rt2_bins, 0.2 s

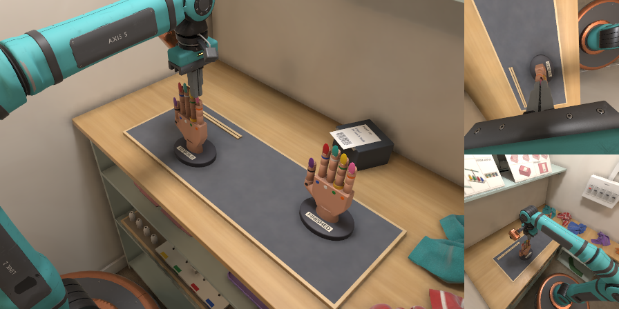R 512 153 1083, 0 0 -100, -95 -30 0, 1. Camera 225 -632 1604, 33 68 -66, 90 -44 0

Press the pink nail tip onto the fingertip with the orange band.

0 128 129 124 128 128 128 254
